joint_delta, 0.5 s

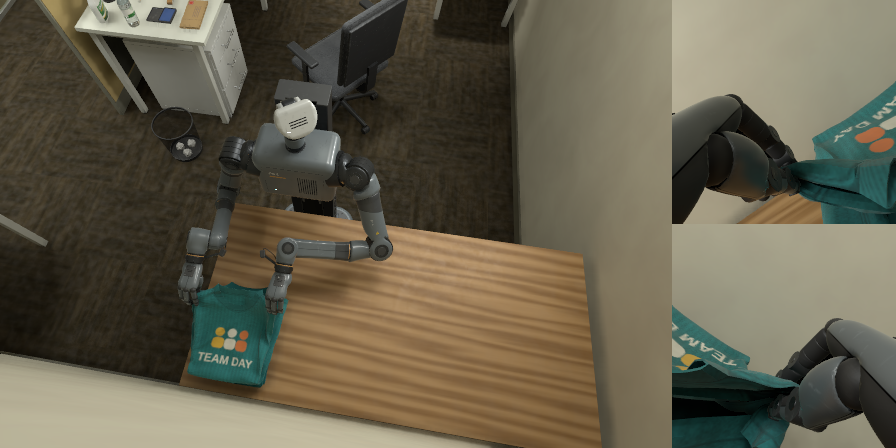R joints -7 20 -4 131 2 -52 18, 559 -286 159, 54 0 -84, 84 -1 54, 0, tips 16 39 125, 24 57 127, 6 53 125, -13 47 121. L joints 34 32 -63 120 -23 -84 76, 545 -4 167, 55 -1 -84, -84 2 -55, 0, tips 16 -41 125, 24 -55 126, 6 -52 127, -13 -48 121. Torso joints 582. Base. Camera 811 265 1557, -41 -7 -91, -16 99 0

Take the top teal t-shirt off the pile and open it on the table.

R628540514454563369512500t506537481i498474488m500488494r500500500 L557472571465625485431500t505461480i498522489m500515492r500500500 B500500500
